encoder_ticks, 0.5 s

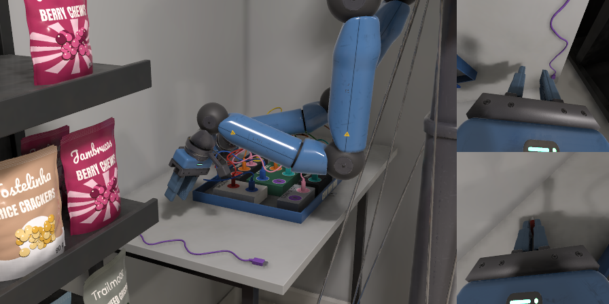R joints -24 20 59 -56 -63 -96, 640 -150 818, 62 -53 -58, -65 -76 0, 11. L joints 17 -6 117 0 -86 -34, 468 336 894, 41 13 -90, 24 94 24, 32. Torso joints 712. Base. Camera -293 1459 1468, 45 -83 -33, -88 -48 -1
1780,2271,2721,1416,1335,957,11,2244,1984,3384,2048,1068,1656,32,712,0,0,2048

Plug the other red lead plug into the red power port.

1781,2270,2723,1418,1334,954,0,2242,1985,3386,2047,1064,1658,32,752,0,0,2048
